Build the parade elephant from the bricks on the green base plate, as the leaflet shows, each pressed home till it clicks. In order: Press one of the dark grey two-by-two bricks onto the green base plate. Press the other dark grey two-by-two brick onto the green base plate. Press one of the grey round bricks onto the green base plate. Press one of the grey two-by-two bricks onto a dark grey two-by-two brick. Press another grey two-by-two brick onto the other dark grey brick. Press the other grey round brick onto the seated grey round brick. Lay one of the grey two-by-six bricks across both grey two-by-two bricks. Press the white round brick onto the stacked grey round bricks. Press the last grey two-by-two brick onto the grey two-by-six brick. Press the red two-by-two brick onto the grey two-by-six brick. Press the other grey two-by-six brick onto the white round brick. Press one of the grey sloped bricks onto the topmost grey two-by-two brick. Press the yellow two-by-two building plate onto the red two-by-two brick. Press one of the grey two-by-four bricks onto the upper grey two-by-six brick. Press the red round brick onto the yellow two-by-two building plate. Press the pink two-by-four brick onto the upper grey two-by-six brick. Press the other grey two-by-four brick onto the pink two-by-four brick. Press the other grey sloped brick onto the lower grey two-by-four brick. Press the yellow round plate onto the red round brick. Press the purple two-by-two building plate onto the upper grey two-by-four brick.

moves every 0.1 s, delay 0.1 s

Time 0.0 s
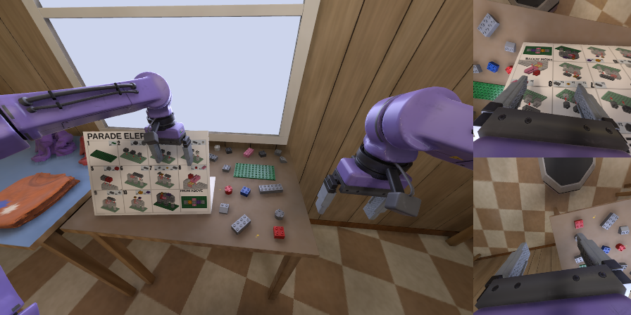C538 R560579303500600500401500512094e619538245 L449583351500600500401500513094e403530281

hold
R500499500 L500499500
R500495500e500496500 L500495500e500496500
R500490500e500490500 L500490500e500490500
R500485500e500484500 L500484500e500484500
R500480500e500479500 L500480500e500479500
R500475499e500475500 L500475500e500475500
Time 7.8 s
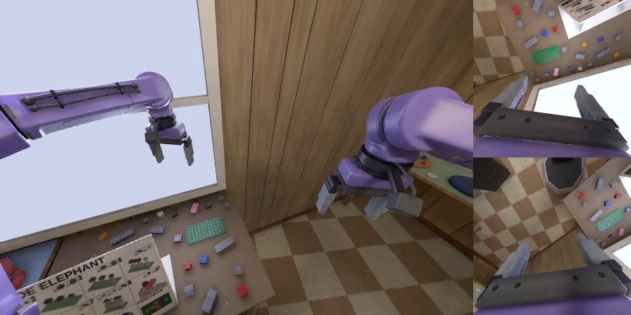C538 R560579302500600500401500512094e619538244 L449583351500600500401500513094e403529281

L498500499 B500500462
B500500470
B500500479
R498500500 B500500488
R498500501 L498500500
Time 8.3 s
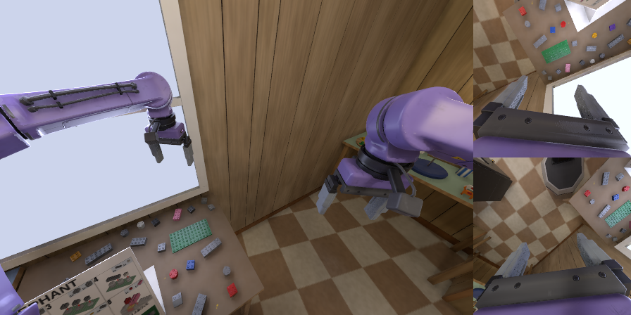C538 R560579302500600500401500512094e619538244 L449583351500600500401500513094e403529281

hold
hold
hold
hold
hold
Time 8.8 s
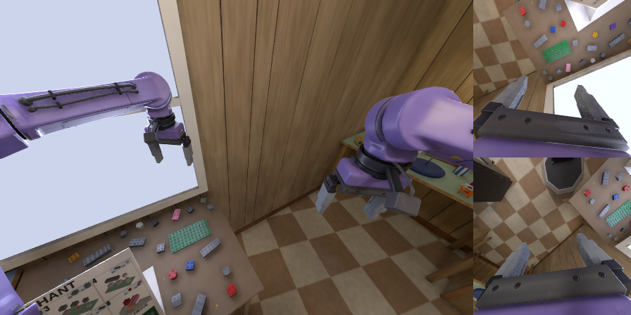C538 R560579303500600500401500512094e619538245 L449583351500600500401500513094e403529280

L492515501501497500500
L482532503501494500500
L472551505502490500500
L466561507503487500500e474524500
L463568507504483500500e473527500
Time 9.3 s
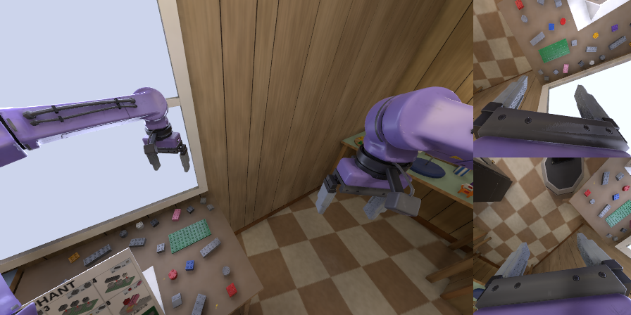C538 R560579303500600500401500512094e619538245 L441597352500600502400500503094e397534280

L462570507504481500500e475528500
L462570507504479500500e479526501
L461570507505478501500e483525502
L461570507505477501500e486524504
L461570507505476502460e490523506
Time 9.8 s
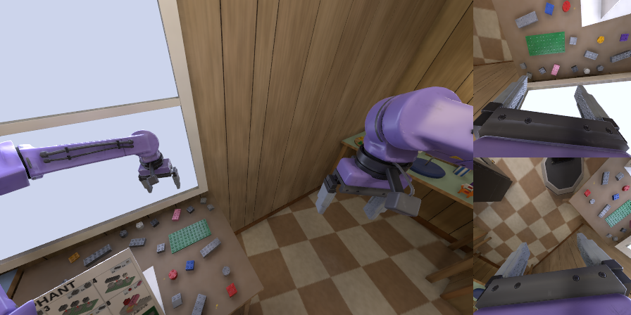C538 R560579303500600500401500512094e619538245 L425626355498600507404500474094e389545281

L460570507505475502460
L460570507505475502460
L460570508505476502482e501523516
L460570507505477503500e504525519
L459570507505478503500e507528521
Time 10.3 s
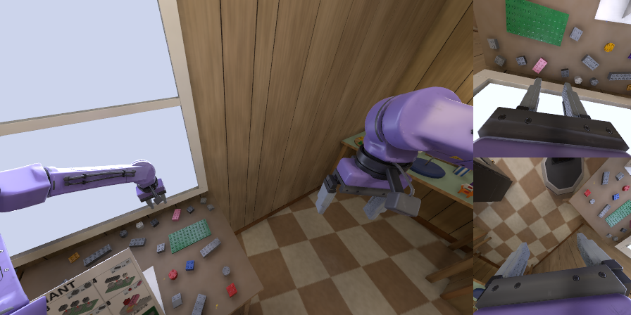C538 R560580303500600500401500512094e619538245 L409656358492599511419500442042e388555287

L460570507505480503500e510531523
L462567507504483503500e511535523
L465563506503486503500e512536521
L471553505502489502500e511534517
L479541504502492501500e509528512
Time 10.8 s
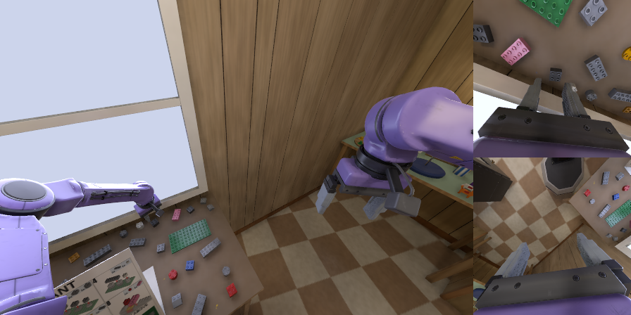C538 R560580303500600500401500512094e619538244 L394683360485598512435499424042e393569296

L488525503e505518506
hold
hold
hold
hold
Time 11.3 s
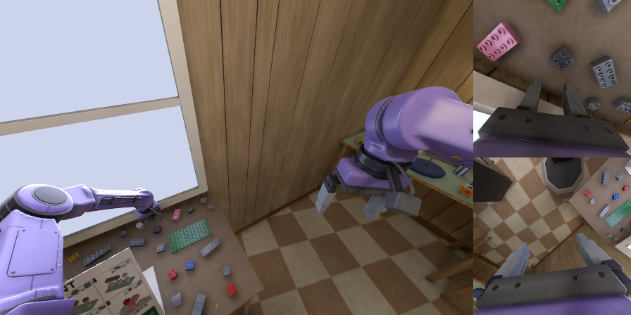C538 R560579303500600500401500512094e619538245 L391689361484598513438500422042e394573298

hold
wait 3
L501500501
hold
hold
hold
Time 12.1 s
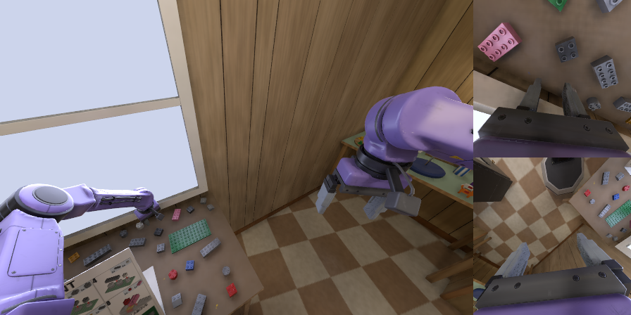C538 R560579303500600500401500512094e619538245 L391689361484598513438500422042e394574298

hold
L507500490498490497500
L515501481496479494500
L521501474494468490500
L524501473494463487500e495495495
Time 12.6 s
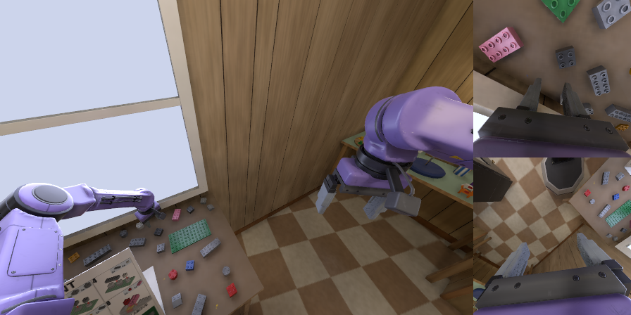C538 R560579303500600500401500512094e619538245 L395690357488599507453500412042e394572298

L522501474495465488500e492497493
L519501478497471490500
L513501485498482494500
hold
hold
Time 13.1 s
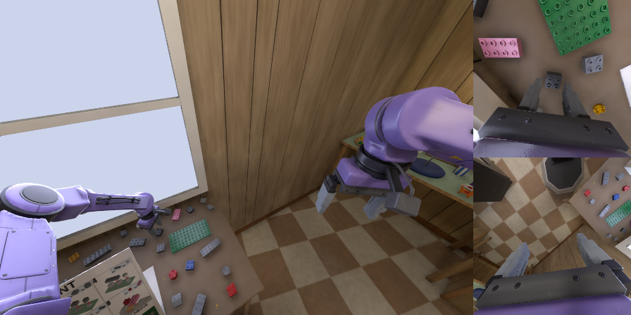C538 R560579303500600500401500512094e619538245 L402690349499600500489500401042e392571296

hold
L500500500500500499500
hold
hold
hold
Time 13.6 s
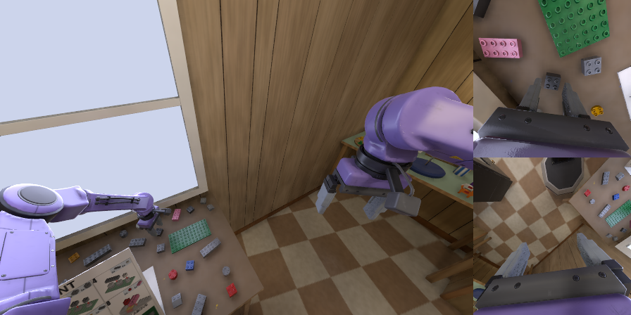C538 R560579303500600500401500512094e619538245 L402690349500600500489500401042e392571296

L500504500
L499509499
L499513499
L499514500
L499515500
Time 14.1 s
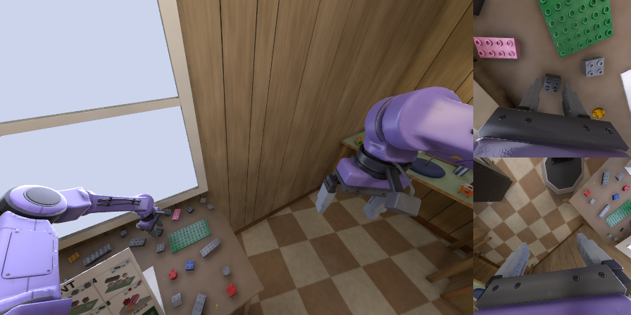C538 R560579303500600500401500512094e619538245 L402694349500600500489500401042e392573297

L500514500
L500510500
L500505500500500500477
hold
hold
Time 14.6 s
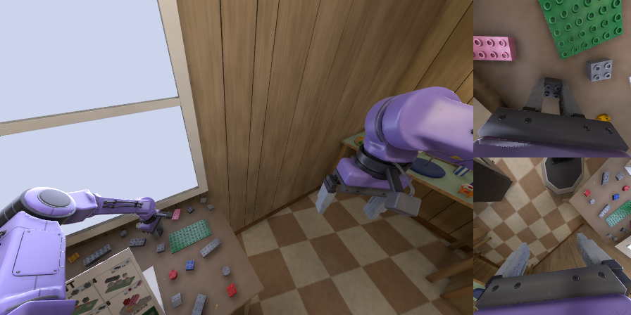C538 R560579303500600500401500512094e619538245 L401697349500600500489500401030e394576298

hold
L501498499
L502487499500502500500
L507476497500505500500e493481492
L520474492500519500500e493480492
L533480486500534500500e497482495
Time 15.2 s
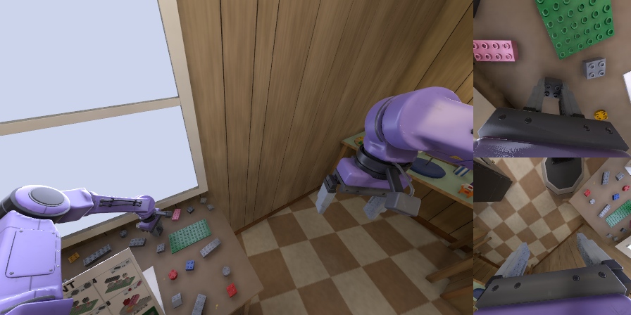C538 R560579303500600500401500512094e619538244 L404692348500600500482500402030e392571296

L540488483500546500500e501488499
L542494484500551500500e503492501
L542499484500552500500e505498504
L540504484500548500500e508501507
L533510486500536500500e510505509
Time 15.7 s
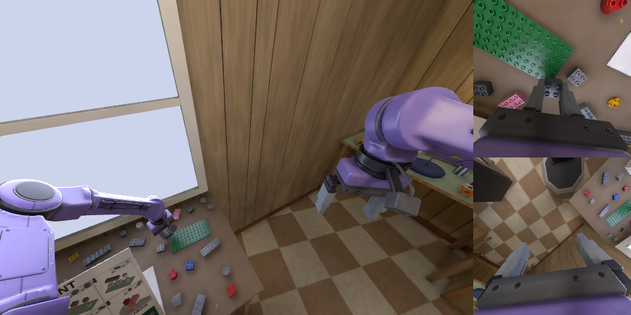C538 R560580303500600500401500512094e619538245 L421689341500600500423500436030e393568297

L523514490500523500500
L513512495
hold
hold
hold
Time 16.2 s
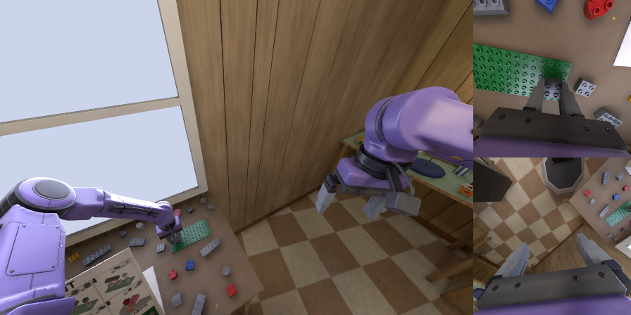C538 R560579303500600500401500512094e619538244 L427693339500600500412500453030e396570299

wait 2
L501502500500501500500
L501504500
L501506500
L501506500
L500505501
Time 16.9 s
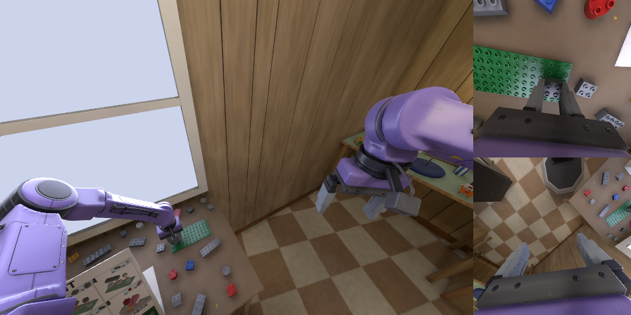C538 R560579303500600500401500512094e619538245 L427695339500600500412500453030e397571300

L500505501
L500506500
L500508500
L500510500
L500512500
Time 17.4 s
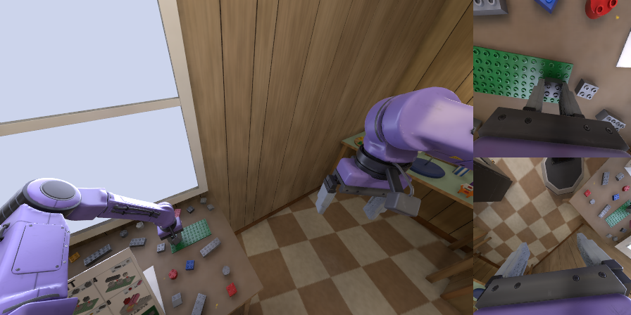C537 R560580303500600500401500512094e619538245 L427695339500600501412500453030e397572301

hold
hold
L500512501
hold
hold
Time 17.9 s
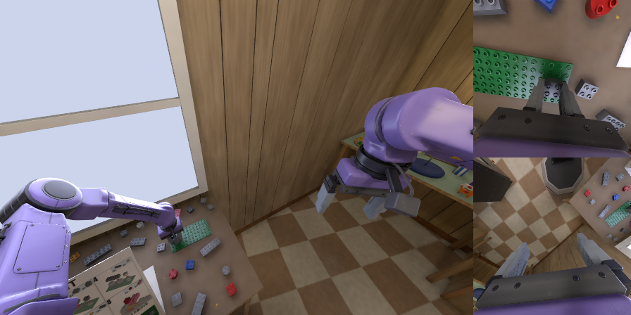C537 R560580303500600500401500512094e619538246 L427695340499600501412500453030e398572302

R499501503 L499501502
hold
hold
hold
L500501500
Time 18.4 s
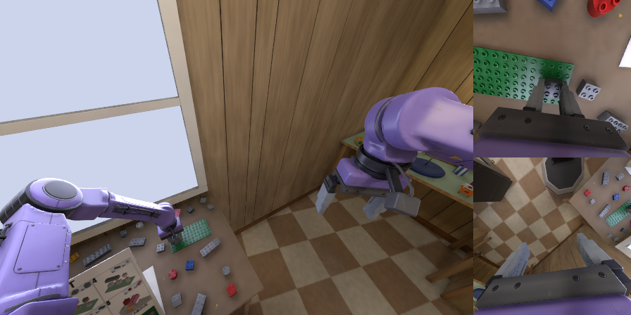C538 R560580303500600500401500512094e619538245 L427696339500600500412500453030e398572301

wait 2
L500502500
R500500500
L500502500500500500510
L500502500500500500508
L500501500
L498492502
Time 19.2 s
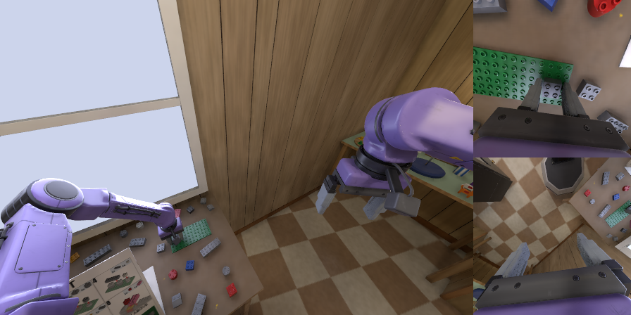C538 R560580303500600500401500512094e619538245 L427696339500600500411500453038e398572301

L495479506500499500500
L490474522501494501500
L484480543503488502500e502501502
L489491562504482503500e518513514
L502498572504477503500e533522523
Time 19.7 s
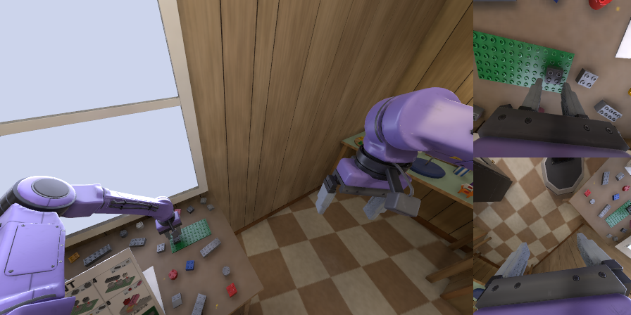C538 R560580303500600500401500512094e619538245 L423689348498600502416500446038e398571301

L517500574504476503500
L527500570504477503504
L529501558504482503500
L525503545504487502500
L517504529
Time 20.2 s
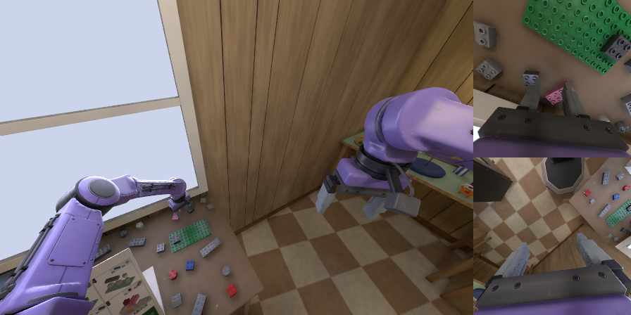C538 R560580303500600500401500512094e619538244 L430689375493600505436499423042e418582311

L508504515502496501500
L503502506
hold
hold
hold
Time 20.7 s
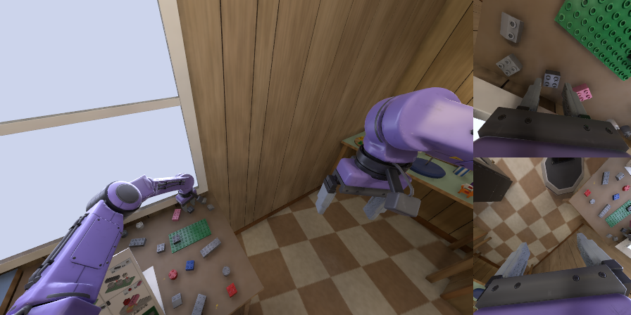C538 R560580303500600500401500512094e619538245 L433690381491599506440500420042e422586312

hold
hold
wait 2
L501502499
L502504499500499500500
L502508499
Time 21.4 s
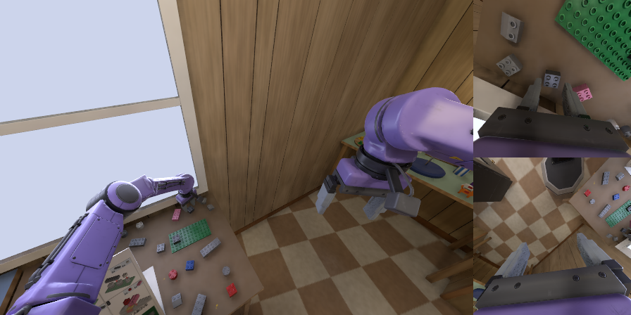C538 R560580303500600500401500512094e619538245 L433691381491599507440500420042e423586312

L501510500
L500511500
L500511500
L500511500
L500511500
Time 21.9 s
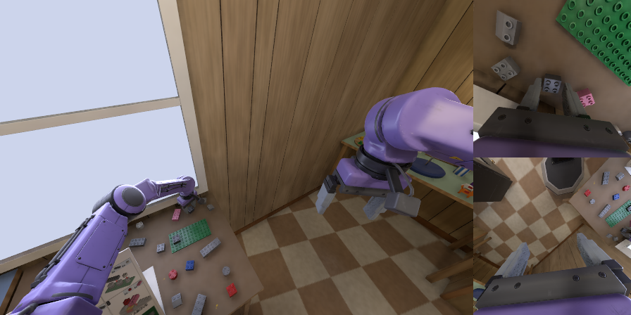C538 R560580303500600500401500512094e619538245 L433695381491599506441500420042e425590312

L500507500
L500504499500500500477
L500501500
hold
hold
L500498500
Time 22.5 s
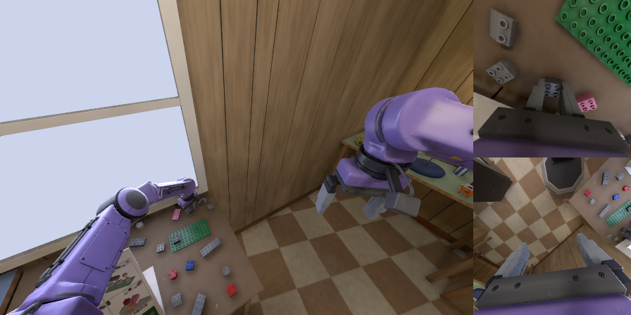C538 R560580303500600500401500512094e619538245 L433697381491599506441500420030e425592312

L501488497
L502477492500502500500e483473500
L505474474500508500500
L509479455499516500500
L512487440499523499500
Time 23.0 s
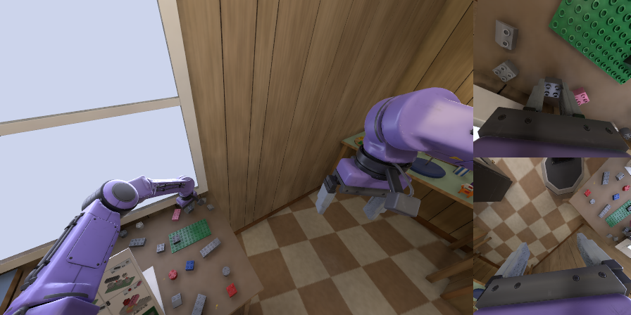C538 R560580303500600500401500512094e619538244 L435690374491599508435500424030e418580311

L514494434499526499500e477458489
L514499435499525500500e483468490
L513504441499522500500
L509510456499515500500
L506514470499509500500
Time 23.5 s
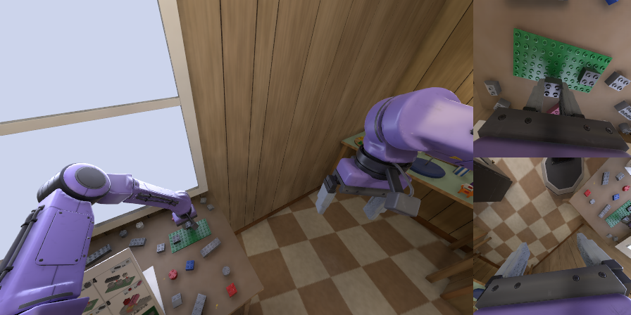C538 R560580303500600500401500512094e619538245 L440690350495599510414500450030e412566308

L503512484
L501507493499502500500
hold
hold
hold
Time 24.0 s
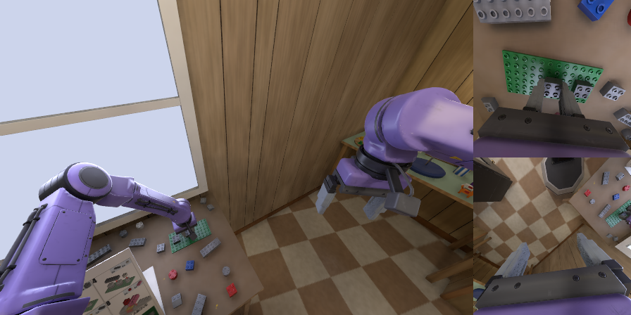C538 R560580303500600500401500512094e619538245 L441693346495599509412500453030e413567308

L501501500
L501503501
hold
L501503501
L501504501
L500505500
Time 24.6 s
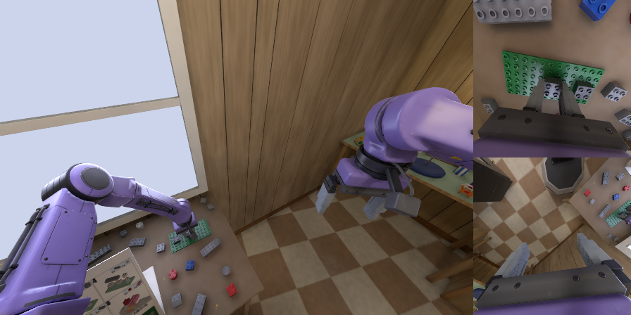C538 R560580303500600500401500512094e619538245 L441694346495599509412500453030e414568309

L500505500
L500505500
L500506500
L500508500
L500510500
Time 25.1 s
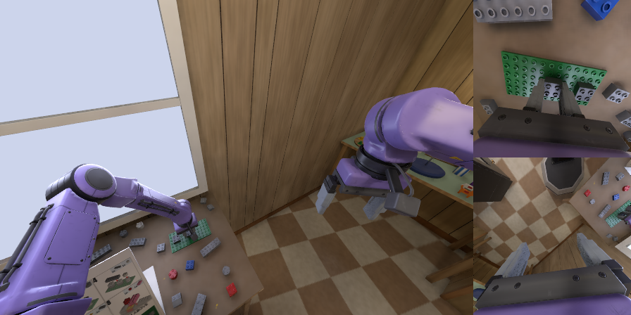C538 R560580303500600500401500512094e619538245 L441695347495599510412500453030e415569310

L499511500
hold
L499512500
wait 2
L499506500
L500501499
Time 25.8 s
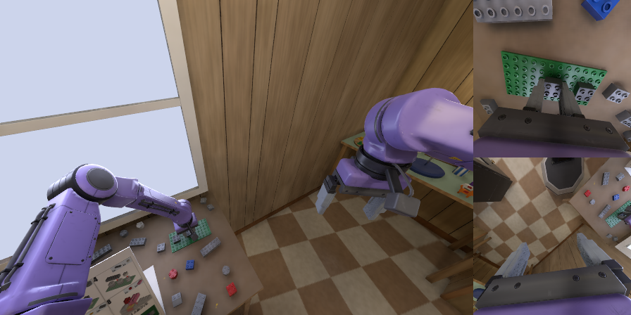C537 R560580303500600500401500512094e619539246 L441695348494599510412500453030e414569311

L500498500
L500495500
hold
hold
L500498499
